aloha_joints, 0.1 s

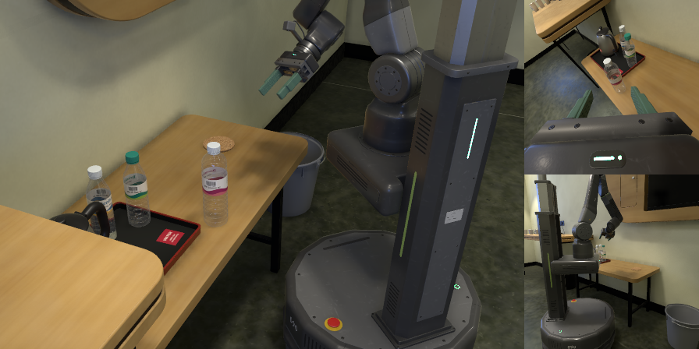R joints -26 25 122 75 62 54, 212 267 809, -31 80 -52, 95 21 -24, 70. Torso joints 298. Camera -1026 803 1408, 78 -32 -53, -37 -93 2
[-0.452, 0.434, 2.133, 1.316, 1.076, 0.948, 0.64, 0.298]

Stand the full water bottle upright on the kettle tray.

[-0.714, 0.368, 2.112, 1.335, 0.827, 1.082, 0.58, 0.298]
